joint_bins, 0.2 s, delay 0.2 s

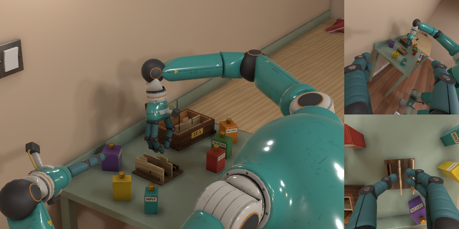R joints 108 66 -73 89 -77 94 143, 534 -217 104, -17 4 -99, 9 100 3, 18, tips 0 -18 145, 12 17 147, -12 17 147. L joints 34 58 41 117 -60 82 -97, 431 283 300, 37 -89 -27, -81 -45 38, 126, tips 0 75 145, 12 -74 147, -12 -74 147. Torso joints 375. Base. Camera -337 1046 918, 50 -76 -42, -83 -56 1

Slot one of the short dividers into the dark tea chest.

122 126 126 128 123 123 128 37 128 128 128 128 128 128 128 128 128 128 128 128 128 128 128 128 255 128 128 128 128 128 128 128 128 128 128 128 128 128
